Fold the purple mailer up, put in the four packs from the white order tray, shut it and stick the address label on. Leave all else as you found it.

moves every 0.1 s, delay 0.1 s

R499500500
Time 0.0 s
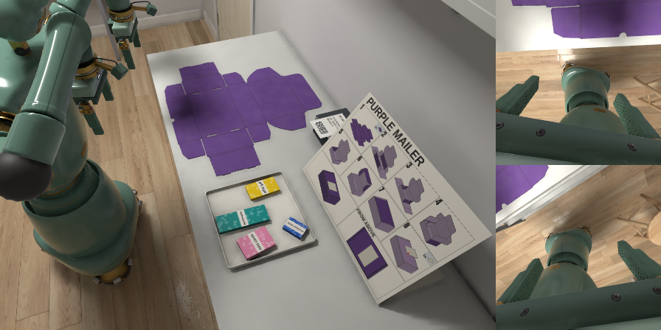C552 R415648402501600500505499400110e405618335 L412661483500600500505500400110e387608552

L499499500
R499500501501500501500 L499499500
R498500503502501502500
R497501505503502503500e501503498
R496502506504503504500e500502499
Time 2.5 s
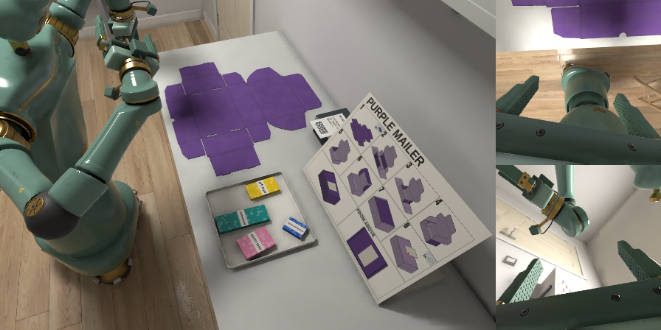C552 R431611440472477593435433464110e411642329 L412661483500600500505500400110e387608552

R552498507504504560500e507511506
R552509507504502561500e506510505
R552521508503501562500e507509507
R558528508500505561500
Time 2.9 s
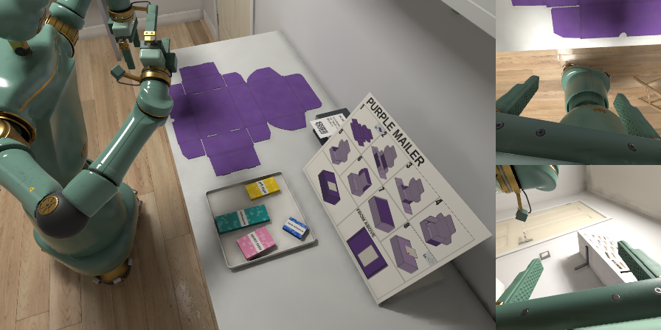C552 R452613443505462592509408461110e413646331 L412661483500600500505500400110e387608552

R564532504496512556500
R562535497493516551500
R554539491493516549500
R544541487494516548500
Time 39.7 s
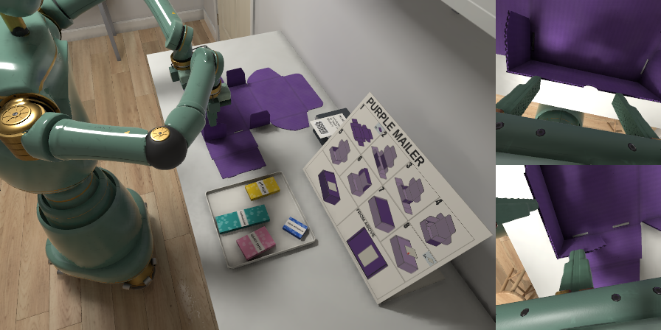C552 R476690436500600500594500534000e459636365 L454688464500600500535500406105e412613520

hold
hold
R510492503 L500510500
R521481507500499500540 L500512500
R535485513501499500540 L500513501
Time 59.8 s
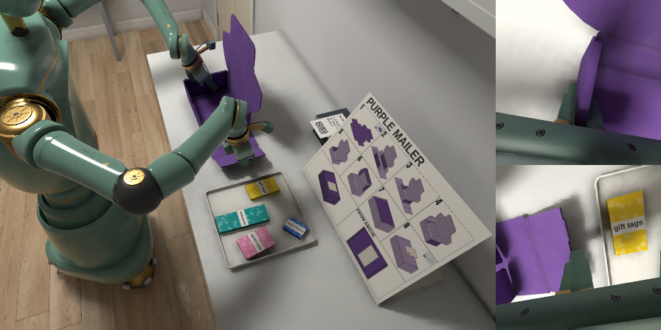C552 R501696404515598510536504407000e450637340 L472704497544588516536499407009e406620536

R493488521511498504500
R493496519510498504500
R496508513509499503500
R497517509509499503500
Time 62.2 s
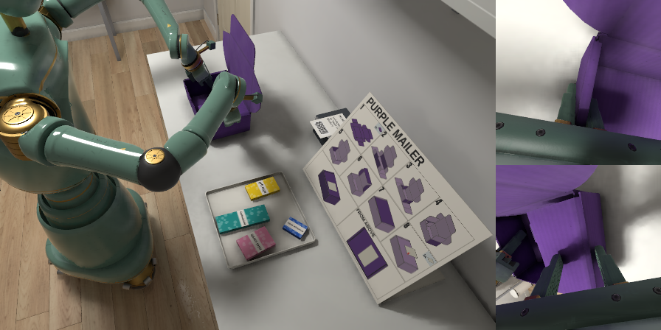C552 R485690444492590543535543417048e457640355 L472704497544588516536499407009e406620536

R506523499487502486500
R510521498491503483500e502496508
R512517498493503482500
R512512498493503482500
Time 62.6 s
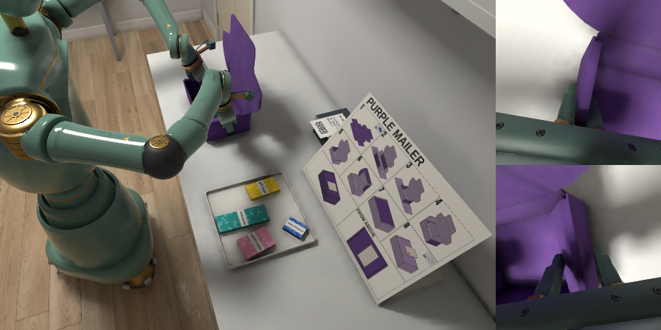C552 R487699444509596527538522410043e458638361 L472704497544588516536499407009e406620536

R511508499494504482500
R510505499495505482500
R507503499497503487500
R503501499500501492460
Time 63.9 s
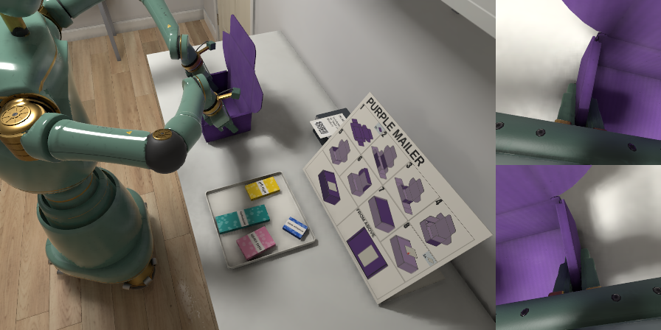C552 R493702443546587517536499407009e459637364 L472704497544588516536499407009e406620535

R500513501
R500515501500501501507
R500517500
R500518500
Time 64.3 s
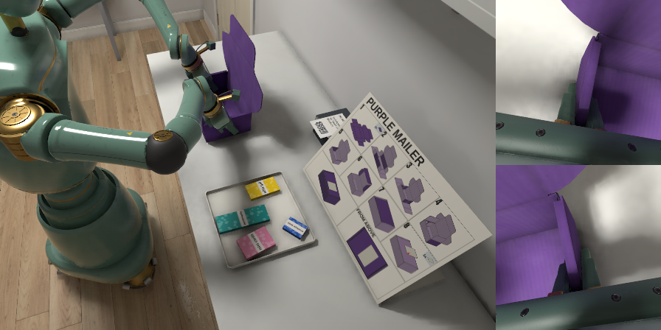C552 R492704443546587516535499406010e459638364 L472704497544588516536499407009e407620535

R500518500501500500500
hold
hold
R501516501
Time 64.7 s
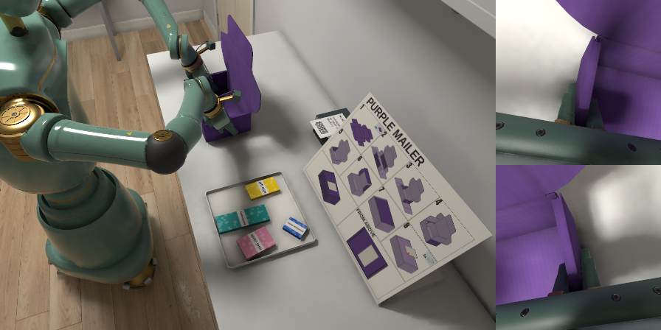C552 R492705443544588516535499407010e459638365 L472704497544588516536499407009e407620535

R502501501500500500500
hold
hold
hold
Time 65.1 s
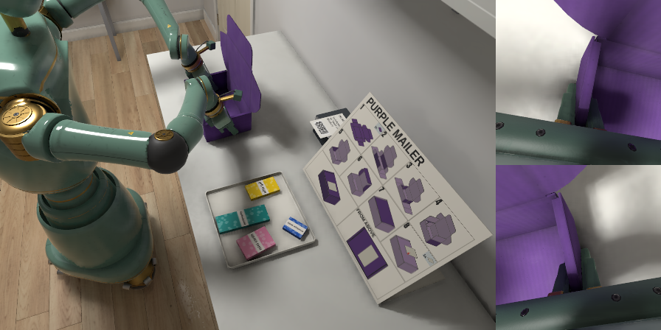C552 R492705443543589516536499407010e459638365 L472704497544588517537499407009e406619536

hold
R500500500500500500500
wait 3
R501508500500501498535 L501505502502501498536
R501514499500501496500 L501506503503501498500
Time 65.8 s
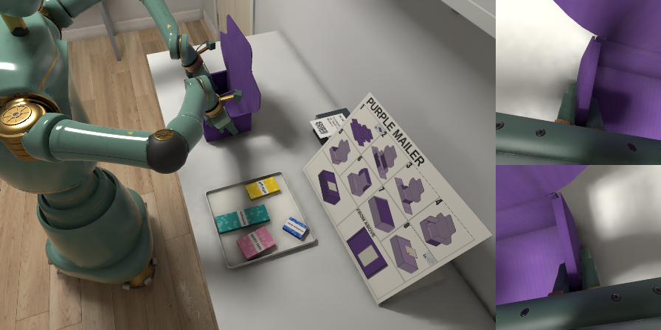C552 R492705443543589516536499407010e459638365 L472704497544588517537499407010e406619536

R501515497497501496500 L500509504505501500500
R501515495494500496500 L499512505507500501500
R501514496494500496500 L500513505506500501500
R501512497496500496500 L500512504505501500500
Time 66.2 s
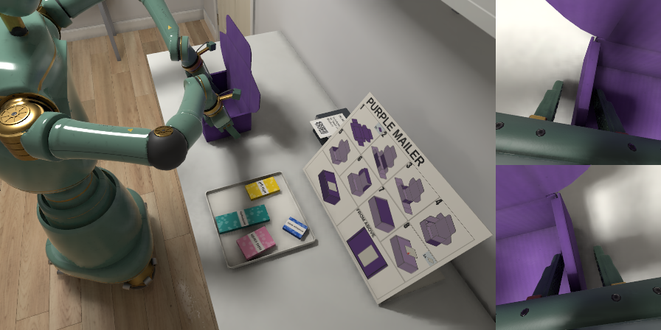C552 R493705442546588510535492407045e459638367 L472704498542588522536506407045e408619533

R501500498 L501505504
R501486499500501497500 L501497503
R501473500502505498500 L501489503
R500466501503510500500 L501483502
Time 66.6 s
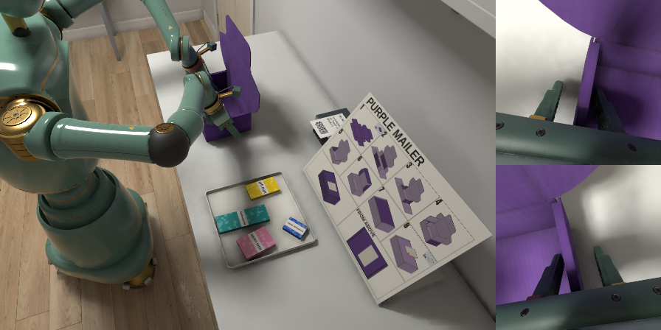C552 R493703441546588507535490407045e460636367 L472704499541588524535509407045e408618532

R500467499503515503500 L500479500
R501468496504518505540 L500480499
R503471491504518505540 L500481499
R505474485504518506540 L500481500
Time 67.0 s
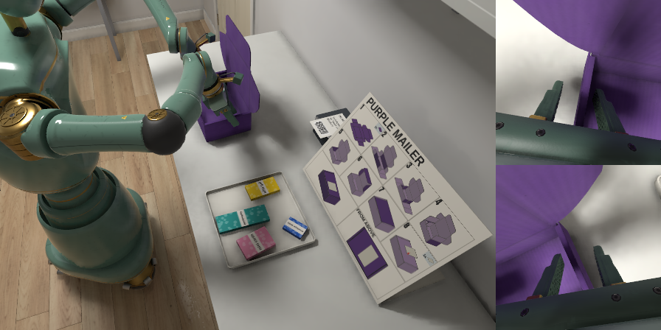C552 R494687440544590502512497401059e459627368 L472695499543587525535509407045e406613533

R507480479504518506536 L500480500
R509485475503519506500 L500481500
R510491472503519506500 L500481500
R510495471504518506500 L499481501501501500500
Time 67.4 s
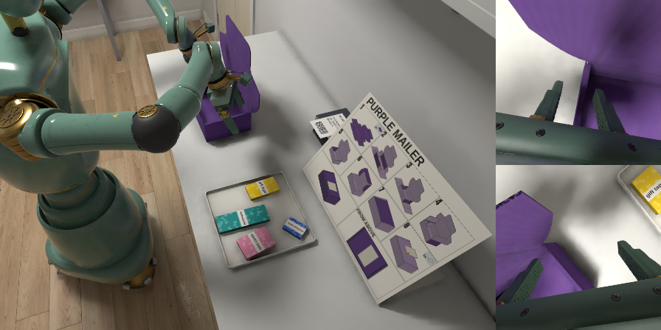C552 R497679431536593496484502401110e457621364 L472686499543587525535509407045e404609534

R510498470504518506500 L500481502505507500500
R511500469504518506500 L500482504508513499500
R512501470503519506500 L500483507510516499500
R511501470503519505500 L500483508510516499515
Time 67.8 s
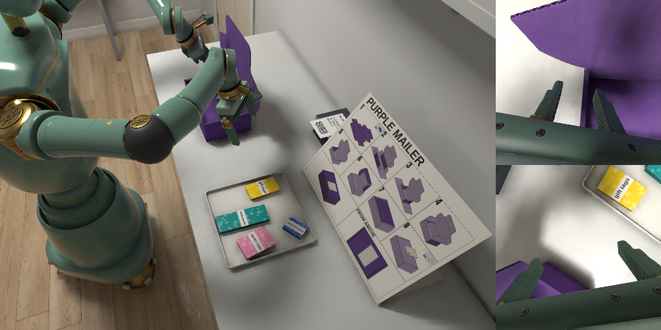C552 R502679418526596494458506410110e456620357 L472678501547584526523517404045e401605535

R510501470504518505500 L501484510511516498500
R510502470504518506500 L501484511511516498500e488494510
R511503470504518506500 L501486512510516499500
R511503470504518506500 L501486513510516499500
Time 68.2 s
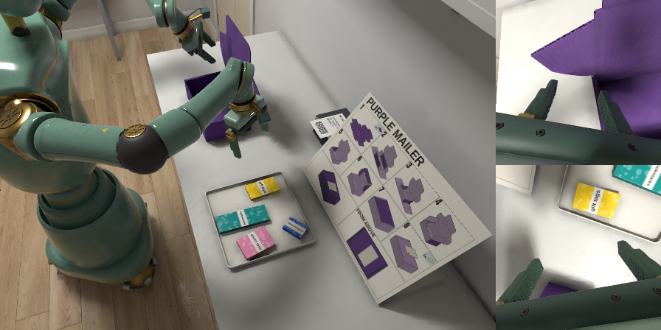C552 R506679406517598494437506423110e454621352 L473672504554579527503530405060e396602539

R511504471504518506500 L501486513510516499500
R511506471504519505500 L501485512511516498500
R510510472503519505500 L501486513511516498500
R508515475503517505500 L501486513510516499500
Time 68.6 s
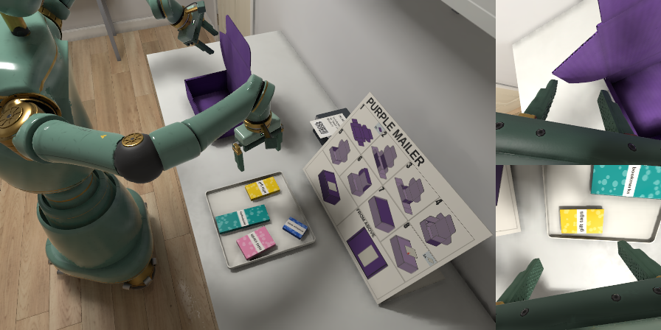C552 R511681394507600497418504444110e453623348 L473666510562574525481545413060e390602545

R505522485503513504500 L501486513510516499500
R502526494502509503500 L501486513510516498500
R500518499 L501486513510516498500
L501486513510516499500
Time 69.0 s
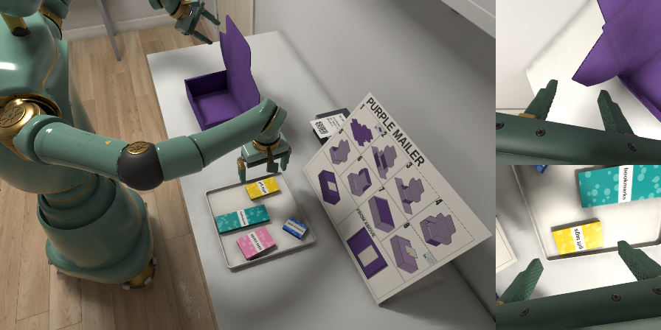C552 R513690386500600500408500462110e453627347 L474660515569569520463558427060e383604551

L500485513511516499500
L500485513511516498500
L501486513510516498500
L501486513510516499500
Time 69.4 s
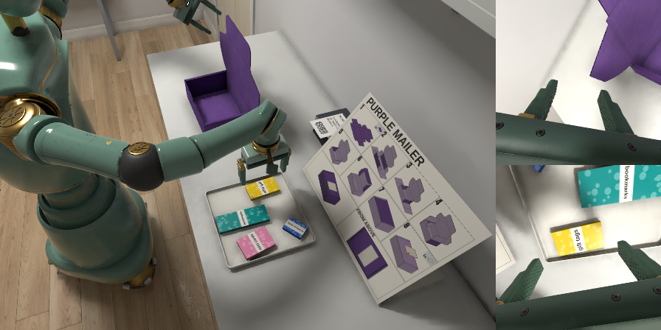C552 R513692386500600500407500462110e453628347 L474653522575565512447570451060e376606557

L501485513510517499500e484502508
L501486511510516498500e486501506
L500491507506509499500
L500497503502503500500
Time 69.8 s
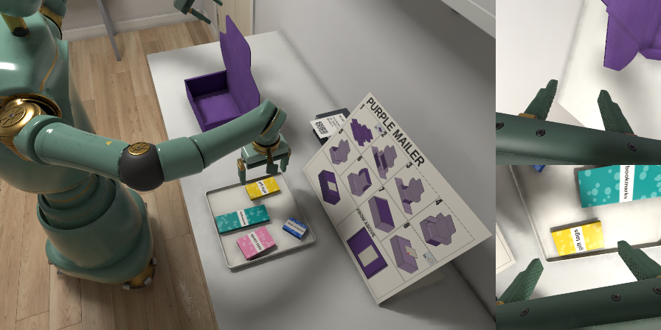C552 R513692387500600500407500462110e453628347 L475648526578563504441576473060e369607560

hold
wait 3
L498500500
L497499500
hold
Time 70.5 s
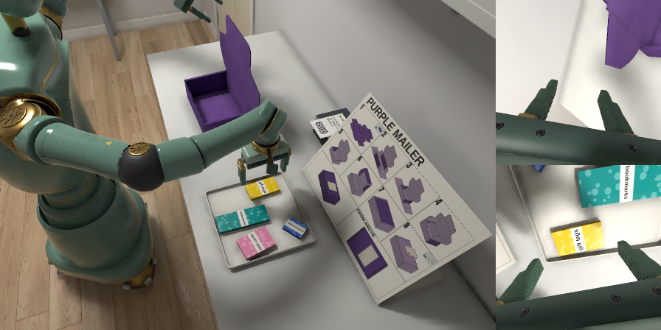C552 R513692387500600500407500462110e453628347 L475647527578563503440576476060e369608560

hold
hold
R500513499500500500497
R501526498e500508501
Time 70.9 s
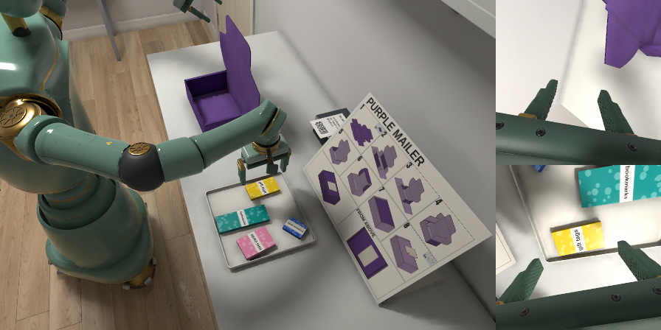C552 R513692387500600500407500462110e453628347 L475647527578563503440576476060e368608561

R501528498
R500522499
R499519500
R500515500
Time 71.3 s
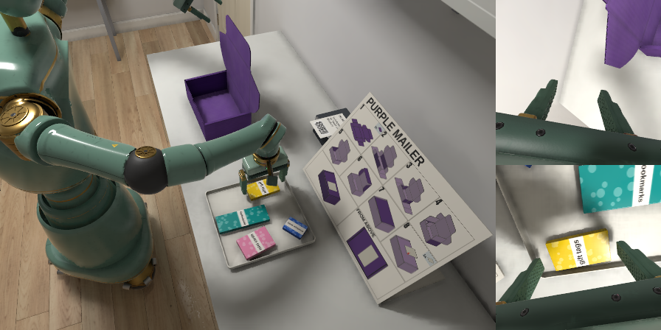C552 R514703386500600500407500462107e454632348 L475647527578563503440576476060e368607561

R500509499
R499502500500501499500
hold
R499499499500500500460
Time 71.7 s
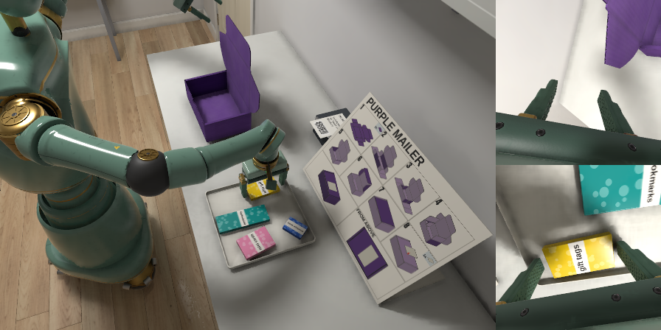C552 R514707386500600500407500463107e454634348 L475647527578563503440576476060e368607561

R500500499500500500460
R500500500500500500460
R500500500500500500490
R500500500500500500490
R500500500500500500490
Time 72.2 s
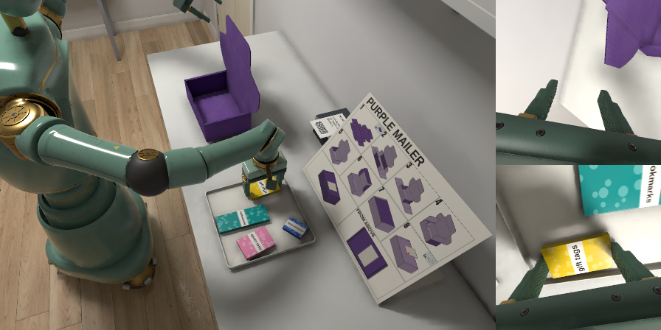C552 R514707386500600500407500463089e454634348 L475647527578563503440576476060e368607561

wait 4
R499479500
R499459500500499500500
R496449503500493500500
R491452507500487500500
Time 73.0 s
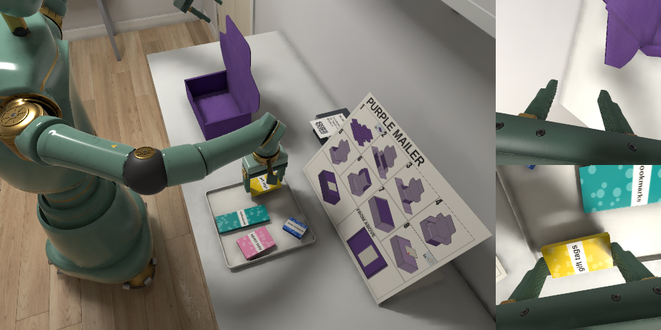C552 R514698386500600500407500462089e454631347 L475647527578563503440576476060e368607561

R482460515500483500500
R473470522500481500500
R466481528500481500500
R463489531500481501500
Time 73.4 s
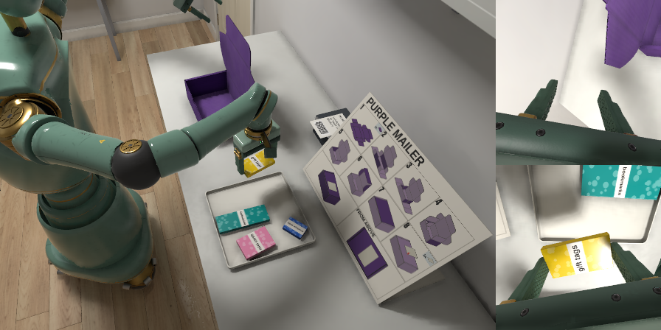C552 R507682392501600500418501442089e452623345 L475647527578563503440576476060e368607561

R462495532500480501500
R461498532500480501500
R462499534500480501500
R464499536500480500500
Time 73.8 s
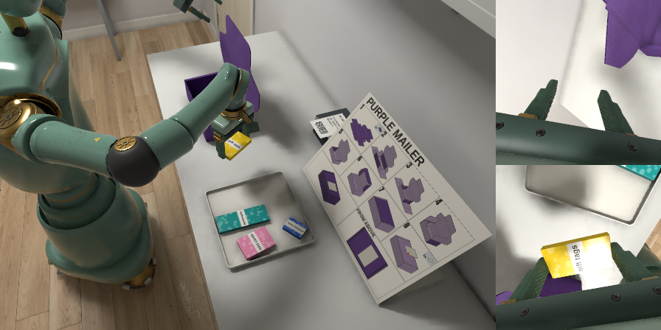C552 R494679403501600500435500424089e451621345 L475647527578563503440576476060e368607561

R469500539500480500500
R474500542500481501500
R479500545501481501500
R485501547501481500500
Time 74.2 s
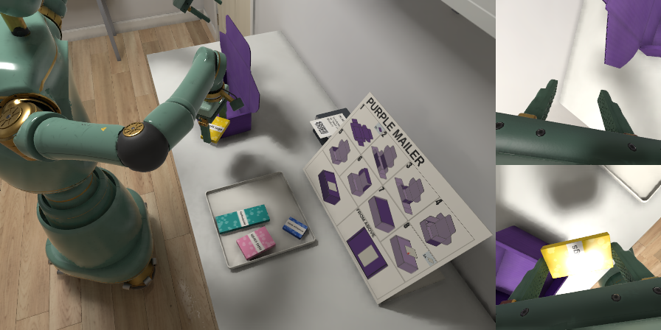C552 R479680422500600499463499407089e454620354 L475647527578563503440576476060e368607561

R491501548501481500500
R497501548501481500500
R501501548501481500500
R503501549501481499500
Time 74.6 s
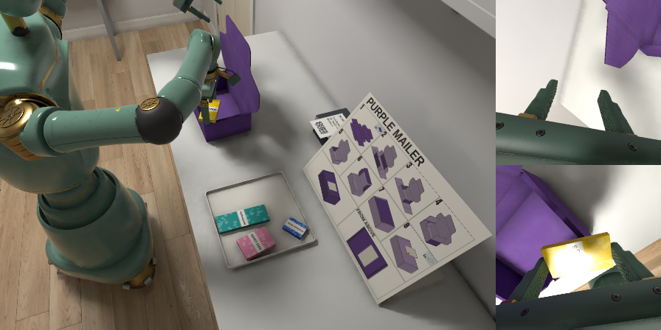C552 R474680442500600499491499400089e458621372 L475647527578563503440576476060e368607561

R504502549501480499500
R505502549501480499500
R505502548501481499500
R505501545501483499500
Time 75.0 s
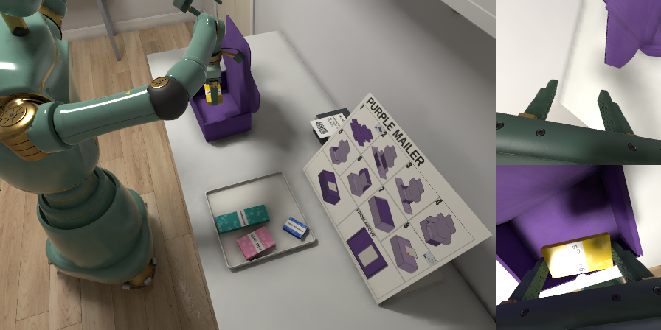C552 R476681463499600499520499402089e458625394 L475647527578563503440576476060e368607561

R503501528501489499500
R501500509
hold
hold
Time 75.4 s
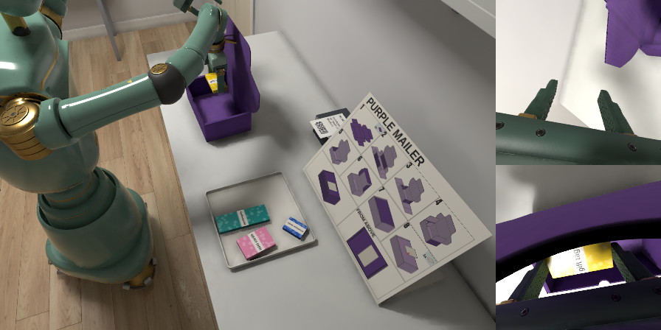C552 R477682476500600499536500407089e454628407 L475647527578563503440576475060e368607561

R500499500
hold
R500509500
R500527500
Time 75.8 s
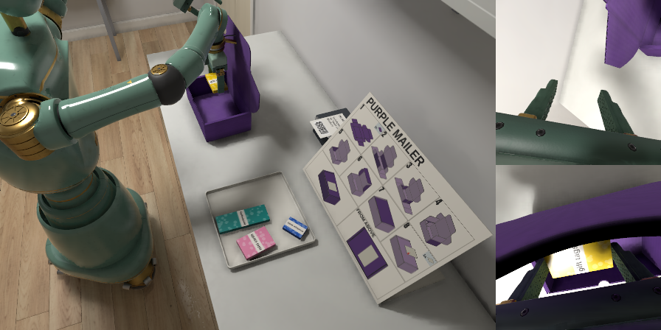C552 R477682476500600500536500407089e454628407 L475647527578563503440576476060e368607561

R500542500
R501545500
R500539500
R499528500
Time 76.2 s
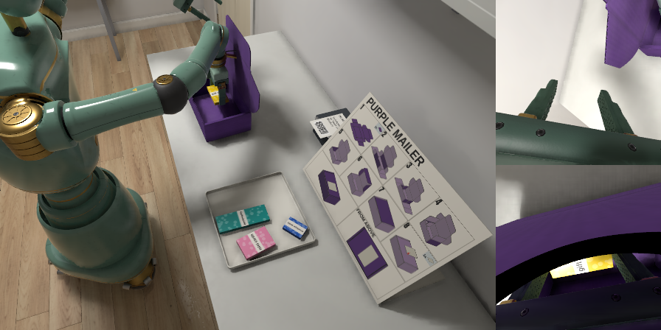C552 R478697476500600500536500407089e455637407 L475647527578563503440576476060e368607561

R499518500
R500511500
R500506500
hold
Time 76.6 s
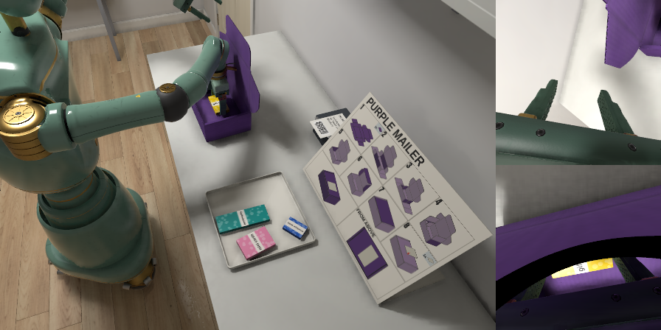C552 R478706476500600500536500407089e454643408 L475647527578563503440576476060e368607561

R499501500500500500514
R499501500500500500511
hold
R500499499
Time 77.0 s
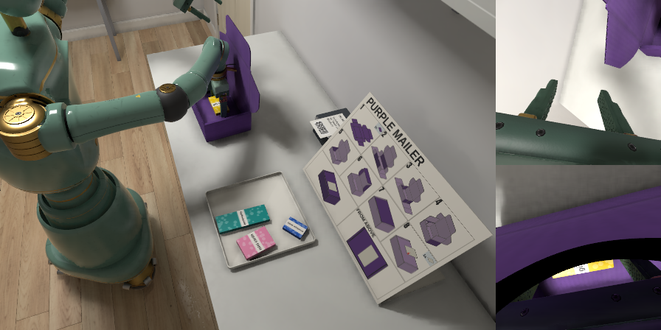C552 R477707476500600499537499407102e454643408 L475647527578563503440576476060e368607561

hold
hold
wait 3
R499499499
hold
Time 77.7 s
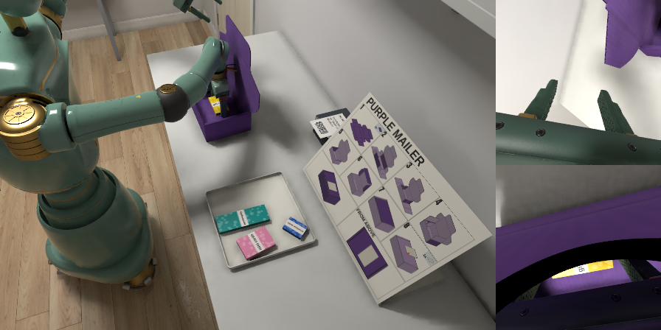C552 R478707476500600499537499407100e454643408 L475647527578563503440576476060e368607561

hold
hold
R499477500
R499456499501499500500
R499447496501496500500
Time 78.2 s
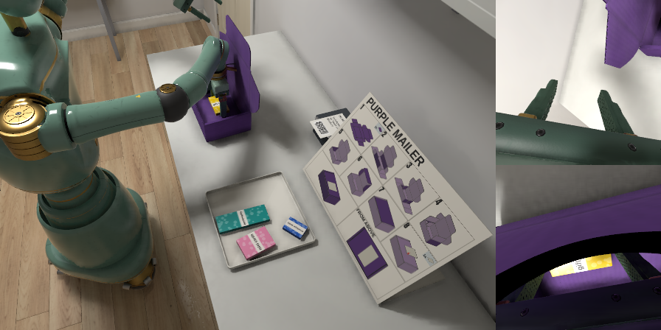C552 R477706476500600499537499407100e454641408 L475647527578563503440576476060e368607561

R500449490500492500500
R501457478500488500500
R501467464500484500500
R502479454500482500500
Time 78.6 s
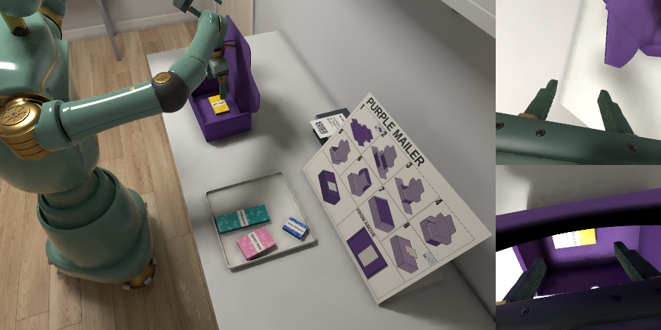C552 R478683471500600500546500411100e456630401 L475647527578563503440576475060e368607561

R502487449499482500510
R502495447499482500500
R502498447500482500500
R502500446499482500500
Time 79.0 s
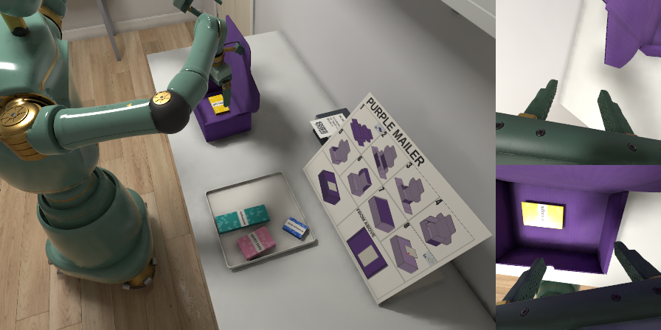C552 R479677451501600500568500427100e460628381 L475647527578563503440576476060e368607561

R502500447499482500500
R502500447499482500500
R503500447500482500500
R505500447499482500500
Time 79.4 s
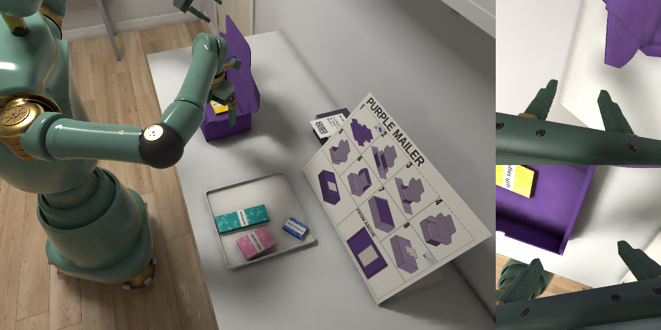C552 R480677431501600500583499444110e458631360 L475647527578563503440576476060e368607561

R508500447499482500500
R510501448499482500500
R512502448500483500500
R515502449500483500500
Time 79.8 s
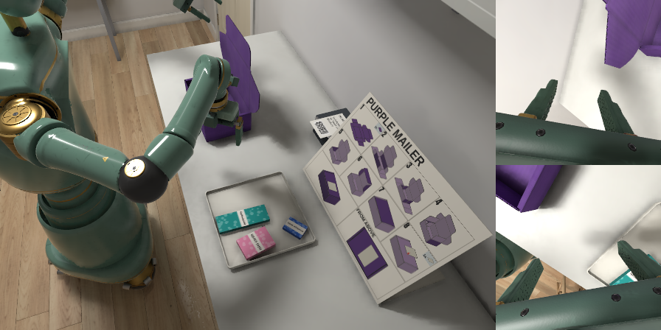C552 R483677406501600500596499472110e451634342 L475647527578563503440576476060e368607561

R517501450499482500500
R519502451499482500500
R520502452499483499500
R520502452500483499500
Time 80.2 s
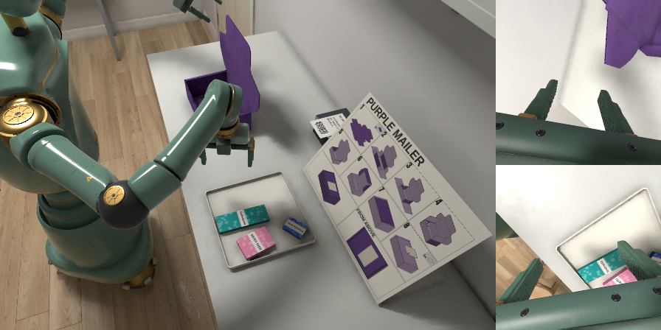C552 R490678385500600500600500498110e444638331 L475647527578563503440576476060e368607561

R520502452500483499500
R520503452499483499500
R521503453499482499500
R521506453500482499500
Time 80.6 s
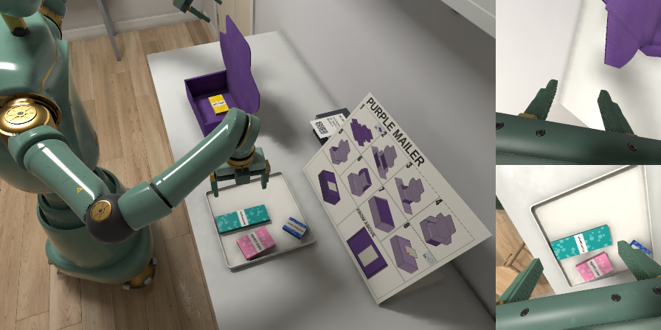C552 R499679364500600500597500524110e440640325 L475647527578563503440576476060e368607561

R519511455500483499500
R514524466499488498500
R509534480499494498500
R505525491499498499500
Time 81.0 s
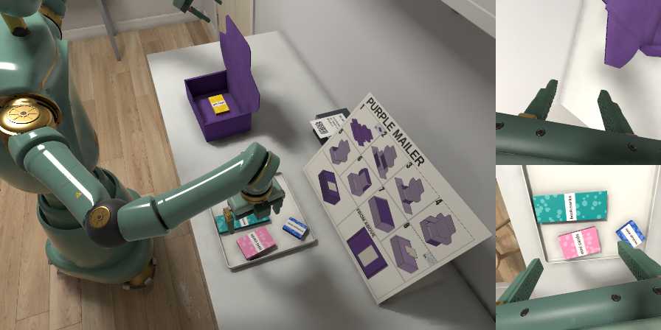C552 R507685346499600500589500546110e439643325 L475647527578563503440576476060e368607561

R502509498
hold
hold
hold
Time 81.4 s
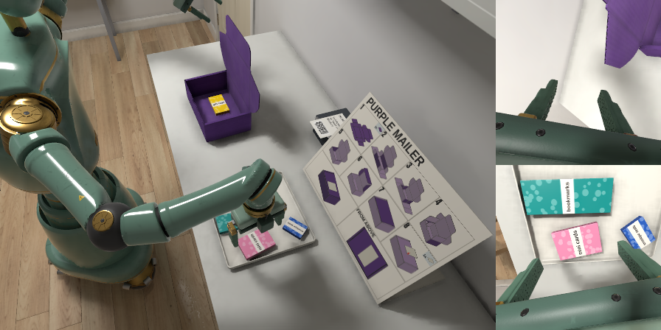C552 R508691344500600500588500548110e439646325 L475647527578563503440576476060e368607561

hold
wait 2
R500500501
hold
R500499500
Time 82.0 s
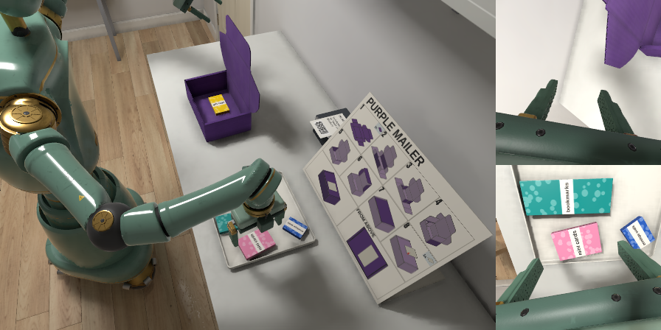C552 R508692344500600500588500548110e439646325 L475647527578563503440576476060e368607561

hold
R500506498500500500493
R500520496
R500527496
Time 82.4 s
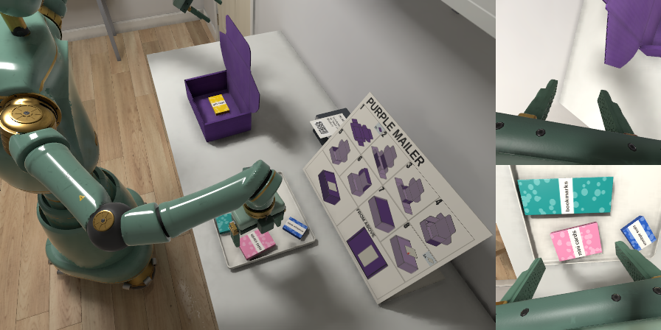C552 R508694343500600499588500548103e439646325 L475647527578563503440576476060e368607561

R500525498
R500520499
R500517500
R500512500
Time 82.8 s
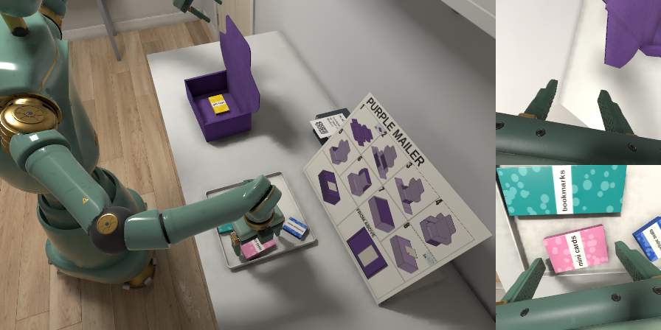C552 R508704342500600499588500548103e438650325 L475647527578563503440576476060e368607561

hold
R499500500
hold
R499500500500500500460
